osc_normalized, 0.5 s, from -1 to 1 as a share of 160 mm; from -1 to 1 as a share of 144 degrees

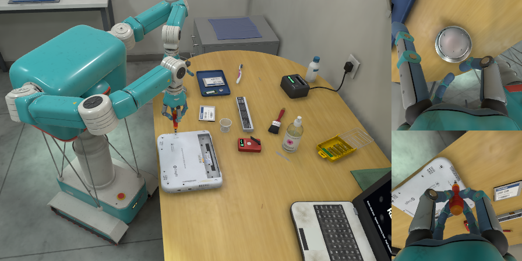R 477 20 877, 1 2 -100, 65 76 2, 17, tips 0 -15 121, 14 0 122, 0 15 122, -16 0 122. L 312 288 837, 0 0 -100, 58 -82 0, 17, tips 0 15 111, 93 0 111, 0 -15 112, -96 0 108. Base. Camera 921 -764 1674, -30 65 -69, 90 44 3

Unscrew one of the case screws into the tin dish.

[-0.009, -0.008, 0.000, 0.003, -0.005, 0.434, 0.97, 0.000, 0.000, 0.000, 0.000, 0.000, 0.000, 0.000, 0.000, 0.000, 0.000, 0.000, 0.000, 0.000, 0.000, 0.000, 0.000, 0.000, 0.000, 0.74, 0.000, 0.000, 0.000, 0.000, 0.000, 0.000, 0.000, 0.000, 0.000, 0.000, 0.000, 0.000, 0.000, 0.000, 0.000]
